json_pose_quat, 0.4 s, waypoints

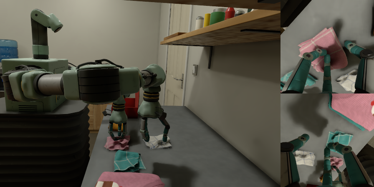R 494 -211 129, -1 0 -100, -98 17 1, 38, tips 0 -61 146, 9 5 146, -9 5 147. L 372 9 24, -1 -2 -100, 11 99 -2, 37, tips 0 59 147, 8 -5 147, -9 -5 147. Base. Camera 386 -898 443, 10 98 -20, 100 -9 4
{"right": {"position": [0.494, -0.211, 0.129], "rotation": [0.002, 0.643, -0.766, -0.002], "gripper": 0.038, "thumb": [0.000, -0.061, 0.146], "index": [0.009, 0.005, 0.146], "middle": [-0.009, 0.005, 0.147]}, "left": {"position": [0.372, 0.009, 0.024], "rotation": [0.003, -0.054, -0.998, 0.012], "gripper": 0.037, "thumb": [0.000, 0.059, 0.147], "index": [0.008, -0.005, 0.147], "middle": [-0.009, -0.005, 0.147]}, "base": [0.000, 0.000, 0.000]}

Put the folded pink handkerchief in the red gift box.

{"right": {"thumb": [0.000, -0.061, 0.147], "index": [0.008, 0.005, 0.147]}, "left": {"position": [0.372, 0.009, 0.020], "middle": [-0.009, -0.005, 0.146]}}
